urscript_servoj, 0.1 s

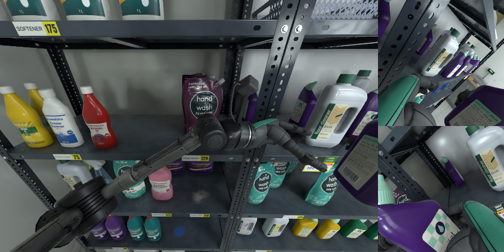R joints -13 32 71 135 113 -88 55, 265 -330 148, 22 94 -26, 97 -23 0, 78, tips 15 0 125, 21 93 126, 4 94 126, -13 93 121, -28 91 108. L joints 59 8 -57 111 60 -46 87, 316 -257 135, -47 -85 -26, -88 48 1, 96, tips 15 17 120, 21 -108 123, 4 -112 123, -13 -112 119, -28 -109 99. Torso joints 430. Base. Camera 93 1 299, 89 1 -46, 1 -100 0
servoj([-0.2239, 0.5586, 1.2324, 2.3485, 1.9681, -1.5332, 0.9585]) # right
rq_move(48) # right
set_thumb([0.015, 0.000, 0.125]) # right
set_index([0.021, 0.093, 0.126]) # right
set_middle([0.004, 0.094, 0.126]) # right
set_ring([-0.013, 0.093, 0.121]) # right
set_little([-0.028, 0.091, 0.108]) # right
servoj([1.0372, 0.1446, -0.9985, 1.9297, 1.0397, -0.8048, 1.5166]) # left
rq_move(0) # left
set_thumb([0.015, 0.017, 0.120]) # left
set_index([0.021, -0.108, 0.123]) # left
set_middle([0.004, -0.112, 0.123]) # left
set_ring([-0.013, -0.112, 0.119]) # left
set_little([-0.028, -0.109, 0.099]) # left
set_torso([0.430])
set_base([0.000, 0.000, 0.0000])

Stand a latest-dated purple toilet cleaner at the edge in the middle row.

servoj([-0.2236, 0.5584, 1.2399, 2.3342, 1.9752, -1.5417, 0.9499]) # right
rq_move(87) # right
set_thumb([0.018, 0.029, 0.124]) # right
set_index([0.020, 0.078, 0.126]) # right
set_middle([0.004, 0.085, 0.125]) # right
set_ring([-0.013, 0.086, 0.122]) # right
set_little([-0.028, 0.092, 0.108]) # right
servoj([1.0411, 0.1314, -1.0051, 1.9208, 1.0285, -0.8068, 1.5230]) # left
rq_move(1) # left
set_thumb([0.015, 0.018, 0.119]) # left
set_index([0.021, -0.111, 0.121]) # left
set_middle([0.004, -0.112, 0.122]) # left
set_ring([-0.013, -0.111, 0.119]) # left
set_base([-0.002, -0.008, 0.0000])
